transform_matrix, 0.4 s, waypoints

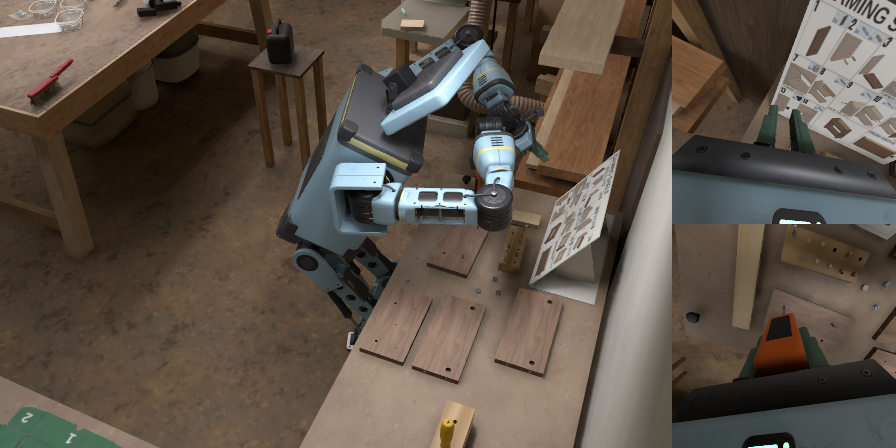R 380 32 983, 1 0 -100, 28 -96 1, 42. L 571 190 994, 71 1 -70, 1 -100 0, 18. Base. Camera 274 -1604 2312, -16 72 -68, 98 17 -5
right matrix: 0.961 0.278 0.013 0.380 0.278 -0.961 -0.003 0.032 0.011 0.006 -1.000 0.983; gripper: 0.042
left matrix: 0.702 0.008 0.712 0.571 0.006 -1.000 0.005 0.190 0.712 0.000 -0.702 0.994; gripper: 0.018
base: 0.000 0.000 0.000

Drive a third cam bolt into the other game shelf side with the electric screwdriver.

right matrix: 0.966 0.259 0.008 0.380 0.259 -0.966 0.001 0.031 0.008 0.002 -1.000 1.018; gripper: 0.032
left matrix: 0.702 0.008 0.712 0.572 0.006 -1.000 0.005 0.190 0.712 0.001 -0.702 0.994
